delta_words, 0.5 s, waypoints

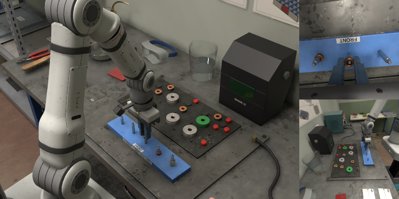R -61 847 913, 0 100 0, -63 0 77, 17. Base. Camera 1823, -3 61 79, 100 5 0

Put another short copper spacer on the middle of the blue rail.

R down 30 tipaway 0 close 17 B500500500
